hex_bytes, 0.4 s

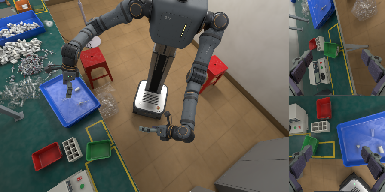R -368 678 359, -32 84 -44, -47 26 84, 106. L 80 748 178, -72 65 25, 70 69 22, 106. Camera 1038, 8 89 45, 100 -9 0

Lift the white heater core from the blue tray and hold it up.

50FB42C816A5A38759001800800800800800800000
